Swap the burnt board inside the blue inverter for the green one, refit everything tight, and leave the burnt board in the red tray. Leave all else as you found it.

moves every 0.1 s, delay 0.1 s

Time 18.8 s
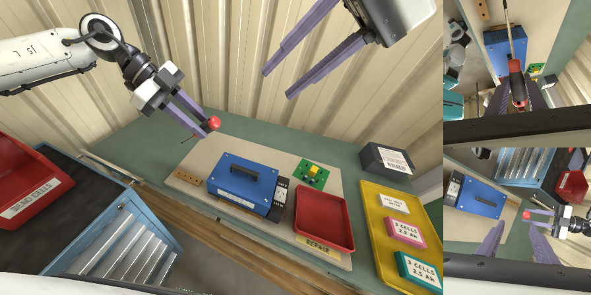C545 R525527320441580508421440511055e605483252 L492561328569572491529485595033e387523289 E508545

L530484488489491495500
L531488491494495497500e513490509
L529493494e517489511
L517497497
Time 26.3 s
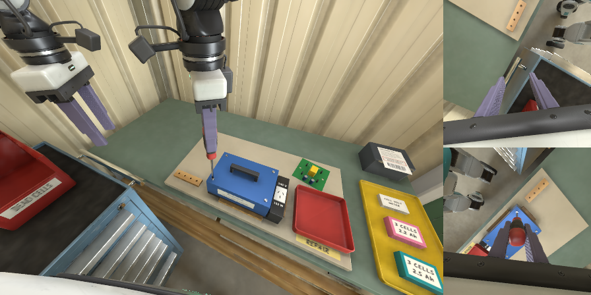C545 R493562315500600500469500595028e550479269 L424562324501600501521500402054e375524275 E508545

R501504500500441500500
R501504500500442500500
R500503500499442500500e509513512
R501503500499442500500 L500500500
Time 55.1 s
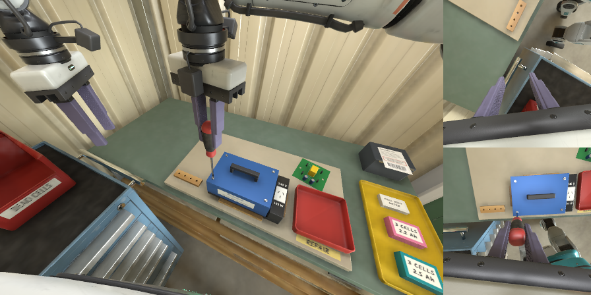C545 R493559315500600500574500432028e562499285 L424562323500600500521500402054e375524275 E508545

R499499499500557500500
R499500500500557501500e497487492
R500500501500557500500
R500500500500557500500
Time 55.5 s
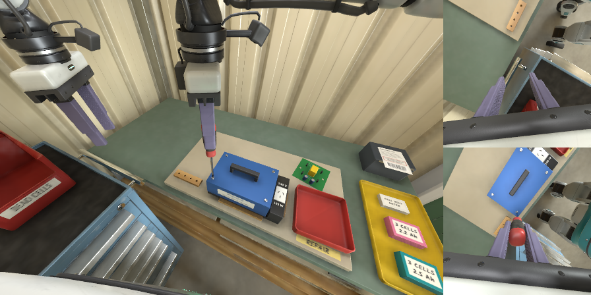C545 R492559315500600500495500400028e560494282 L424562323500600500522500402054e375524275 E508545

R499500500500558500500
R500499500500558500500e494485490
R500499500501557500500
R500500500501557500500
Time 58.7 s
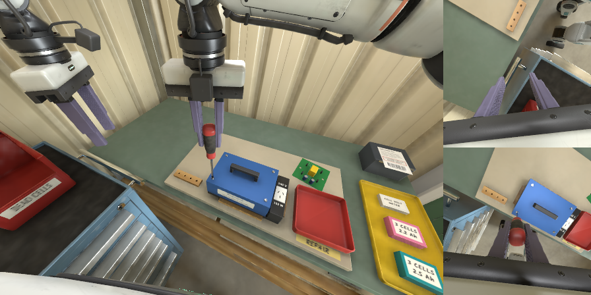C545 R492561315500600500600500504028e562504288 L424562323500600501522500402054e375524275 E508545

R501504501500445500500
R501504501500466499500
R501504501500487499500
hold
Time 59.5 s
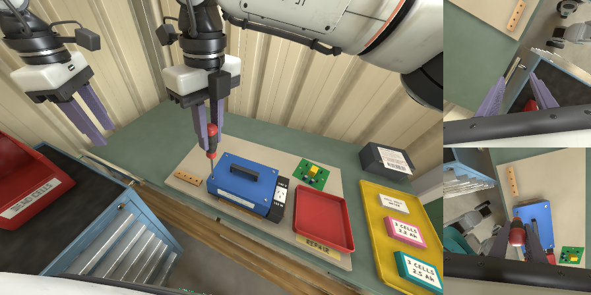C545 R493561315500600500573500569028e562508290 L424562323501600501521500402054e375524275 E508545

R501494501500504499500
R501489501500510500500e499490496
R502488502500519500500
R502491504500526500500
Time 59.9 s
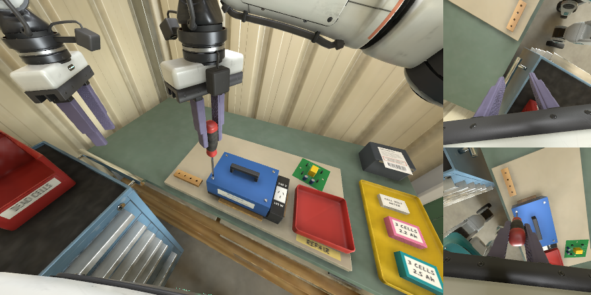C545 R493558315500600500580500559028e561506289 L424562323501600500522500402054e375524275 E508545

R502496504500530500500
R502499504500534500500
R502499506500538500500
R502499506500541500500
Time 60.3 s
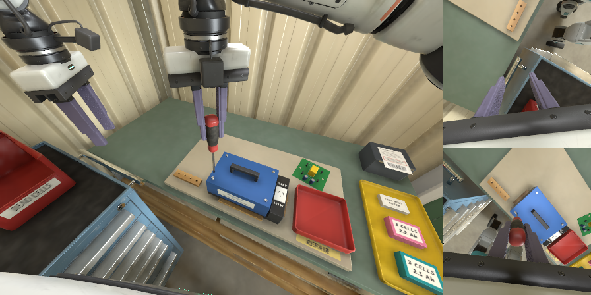C545 R494556317500600500598500518028e561503287 L424562323501600501521500402054e375524275 E508545

R502500506501542500500
R503500506501542500500e501492496
R503500506500542500500e500491495
R502499506500542501500
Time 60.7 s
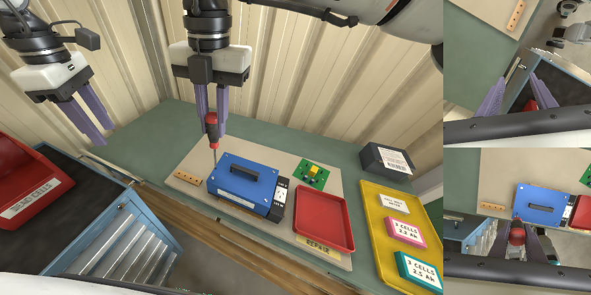C545 R495556320500600500590500455028e561501286 L424562323500600501521500402054e375524275 E508545

R502500505500542500500
R503500506500543500500
R503500506500543500500
R503499506501542500500
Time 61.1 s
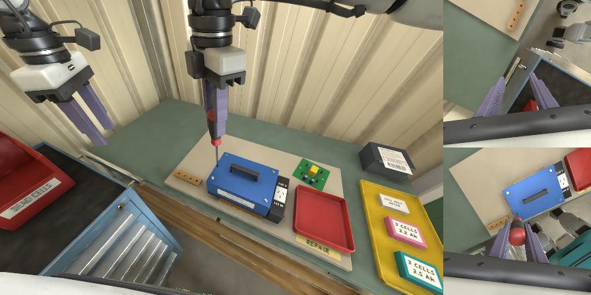C545 R496556322500600500544500410028e560498285 L424562323500600501521500402054e375524275 E508545

R502499506501542500500
R502500506500542500500
R503500506500542500500e497493496
R503499506500542500500e497491494
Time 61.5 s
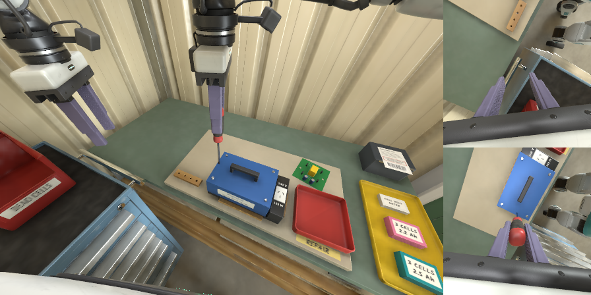C545 R497556325500600500480500402028e559496284 L424562323500600501521500402054e375524275 E508545

R503499506500542500500
R502500506500542500500
R502500506501542500500
R503500505501540500500
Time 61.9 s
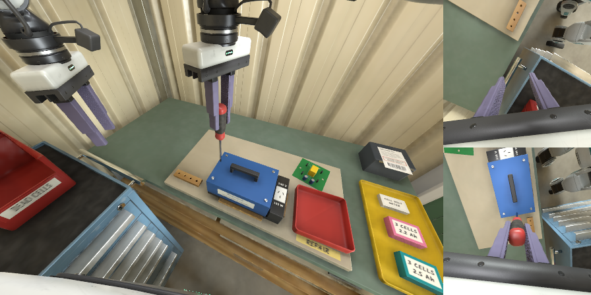C545 R498556328500600500425500434028e557493282 L424562323500600500521500402054e375524275 E508545

R503499505500539500500
R503499506500538500500
R502500506500537500500
R502500505500535500500
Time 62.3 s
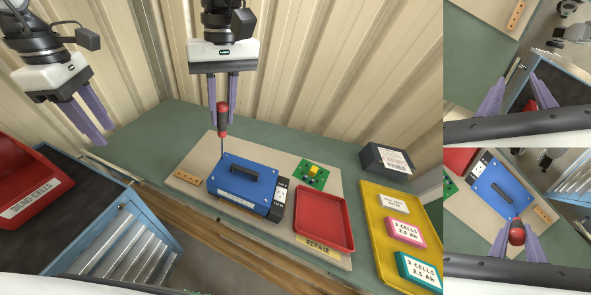C545 R500556330500600500401500489028e556491281 L424562323500600501522500402054e375524275 E508545

R502500504500533500500e494495496
R503500504500532500500
R503499505500534500500
R503499507500543499500
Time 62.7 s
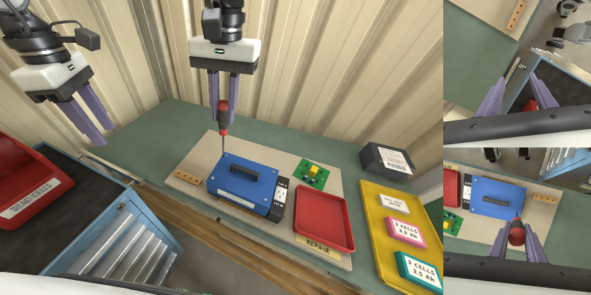C545 R501556332500600500408500540028e554490279 L424562323500600500522500402054e375524275 E508545

R503500508500552499500
R503500508500556500500
R504499507501556500500e497500500
R504499506500550500500e500504503
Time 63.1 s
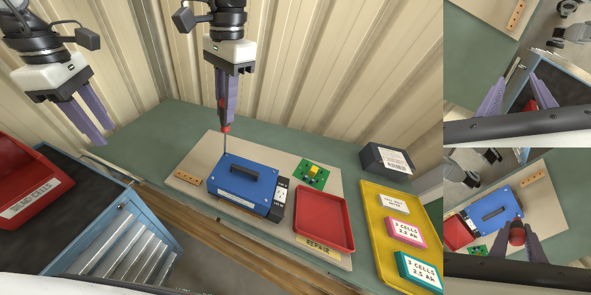C545 R502556336500600500460500592028e551489279 L424562323501600501522500402054e375524275 E508545

R504500506500545500500e499504504
R504500507500543500500
R503500505500540500500
R501499503500524500500
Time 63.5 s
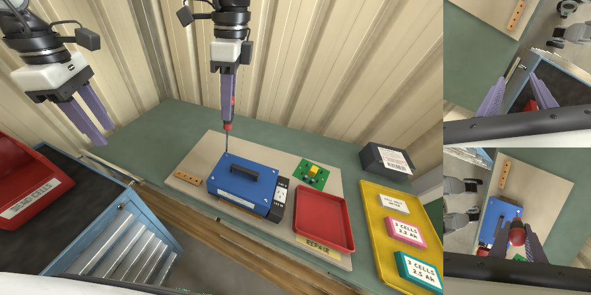C545 R504556339500600500531500595028e550490279 L424562323501600501521500402054e375524275 E508545

R500499501500508500500
hold
hold
R500504501
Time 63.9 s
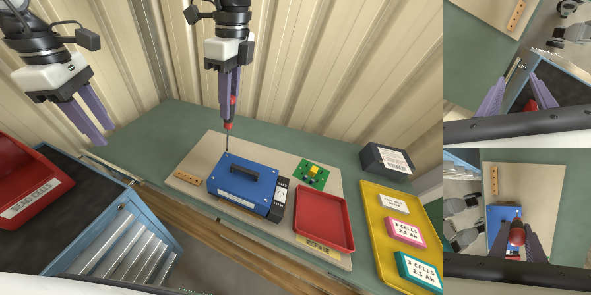C545 R504556339500600500551500586028e549490279 L424562323500600500521500402054e375524275 E508545

R500510501
R501512500
R501512500
R500510500
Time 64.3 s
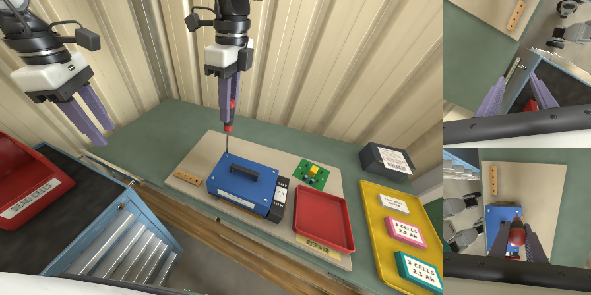C545 R504559340500600500551500586028e550491280 L424562323501600500521500402054e375524275 E508545

R500509500500496499500
R500505500500476500500
R500504500500454500500
R500504500499444500500
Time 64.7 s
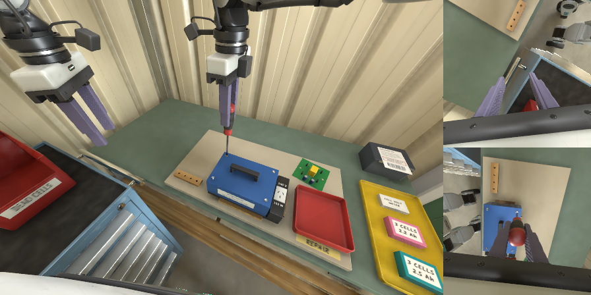C545 R504562340500600500528500596028e552493282 L424562324501600501522500402054e375524275 E508545

R500504500499441500500
R500504500500441500500
R500504500500442500500
R501504500500442500500
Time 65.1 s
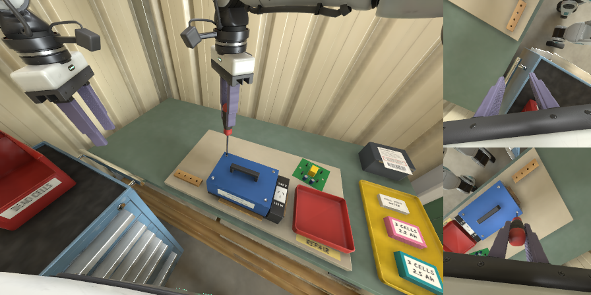C545 R504562340500600500444500583028e554496284 L424562323501600501521500402054e375524275 E508545

R501504500499441500500e504507504
R501504500499441500500
R500504500500442500500
R500504500500442500500
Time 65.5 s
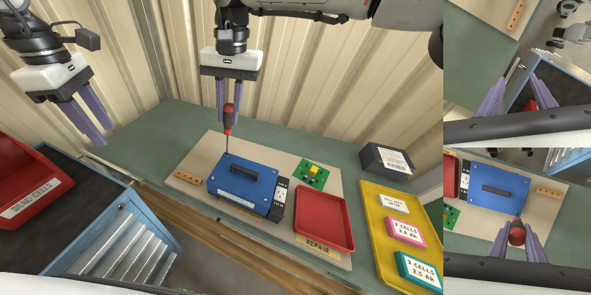C545 R504562340500600500402500519028e556498285 L424562323501600501522500402054e375524275 E508545

R501504500500441500500
R501504500500441500500
R501504500499442500500
R501504500499442500500
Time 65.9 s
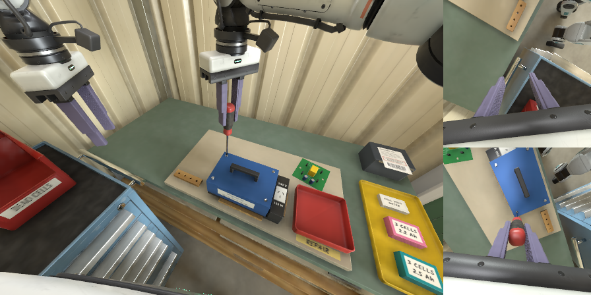C545 R504562340499600500423500436028e558502287 L424562323501600501521500402054e375524275 E508545

R501504500500441500500e502505503
R501504500500441499500
R500504500500442499500
R501504500500442499500
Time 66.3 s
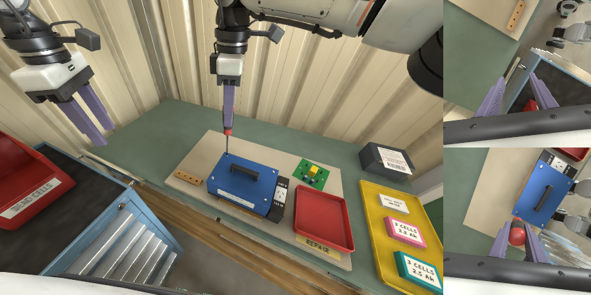C545 R504562340499600500501500400028e558504288 L424562324501600501521501402054e375524275 E508545

R501504501499442500500
R501504501499442500500
R500504500500441499500
R500504500500441499500
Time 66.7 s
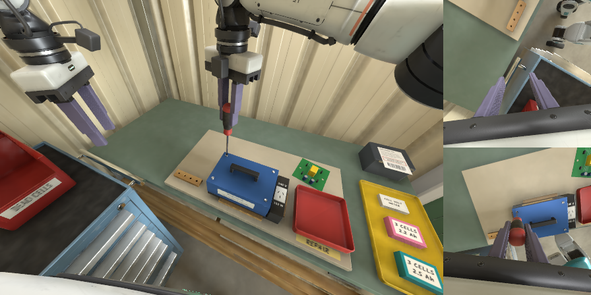C545 R504562340499600500577500437028e558507289 L424562323501600501521500402054e375524275 E508545

R501504500500441499500
R501504501500442500500
R501503501500447500500
R500499501500470499500
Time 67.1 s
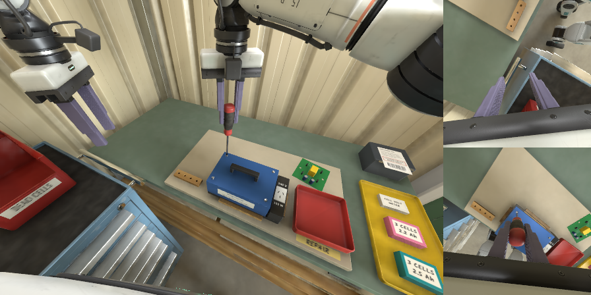C545 R504562340499600500598501520028e559509290 L424562323501600501521500402054e375524275 E508545

R500494500500498499500e496494498
R501494500500527499500e497491497
R501497500500548500500
R500499499500555500500
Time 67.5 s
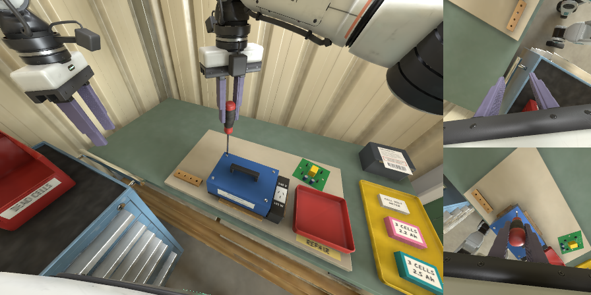C545 R504560340500600500598500518028e558508289 L424562323501600501522500402054e375524275 E508545

R500499500500557500500
R499500500500557500500
R500500500500557500500
R500500499500557500500
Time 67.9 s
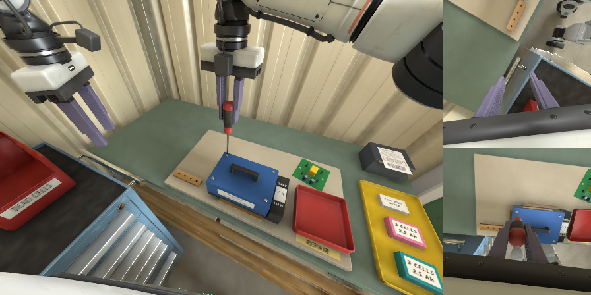C545 R504560340500600500583500445028e558506289 L424562323500600501521500402054e375524275 E508545

R500499499500557500500
R500499500500557500500e499492496
R499500500500557500500
R499500500501557500500
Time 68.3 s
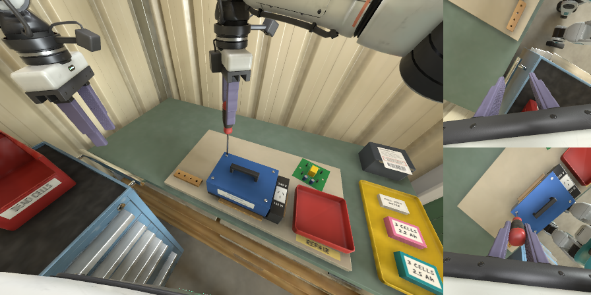C545 R504560340500600499511499401028e557504288 L424562323500600500522500402054e375524275 E508545

R500500500500557500500
R500499500500558500500
R500499500500558500500
R500500500500557500500
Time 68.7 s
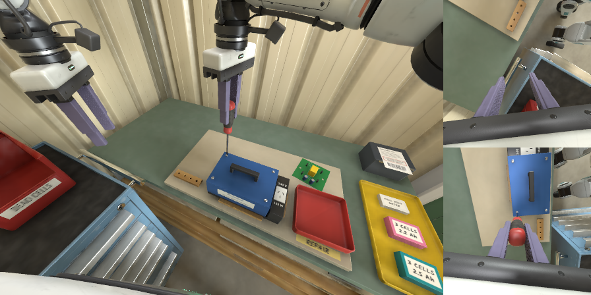C545 R504560340500600500423500437028e557501286 L424562323500600500522500402054e375524275 E508545

R500500500500557500500e496491495
R499500500500557500500
R500500500500557499500
R500500500500557499500
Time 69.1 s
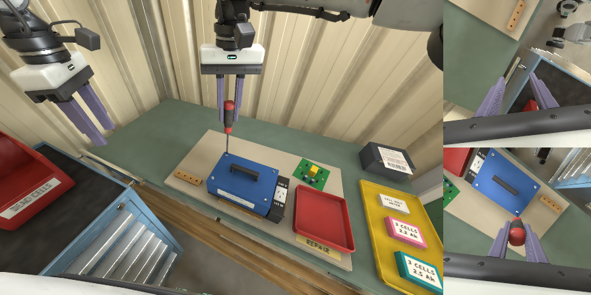C545 R504560340499600500400499508028e556498285 L424562323500600500522500402054e375524275 E508545

R500499500500557500500
R500499500500557500500
R500501500500553500500
R500505500500533500500
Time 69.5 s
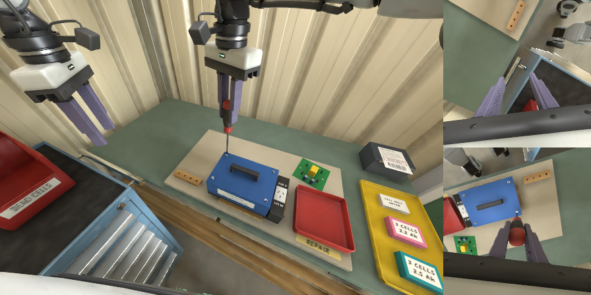C545 R504560340500600500442500582028e554495283 L424562323500600501521500402054e375524275 E508545

R500508500500507500500
R500507500500477500500
R500504500500454500500
R500504500500443500500e504506505
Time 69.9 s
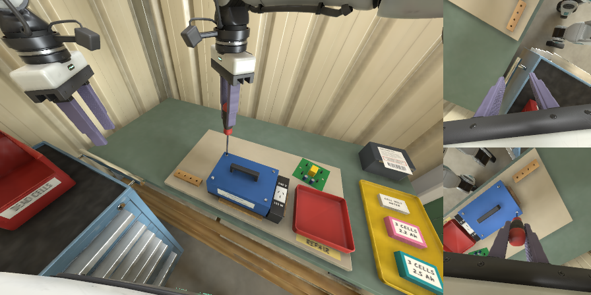C545 R504561340500600500454499589028e554496283 L424562324501600501521500402054e375524275 E508545

R500504500499441500500e504506503
R501504500500441500500
R501504500500441500500
R501504500499440500500
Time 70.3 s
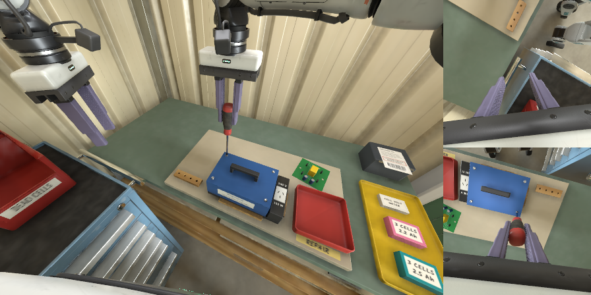C545 R504562340500600501401500511028e556499285 L424562323501600501521500402054e375524275 E508545

R501504500499440500500
R501504500499441500500
R501504500500441500500
R501504500500441500500
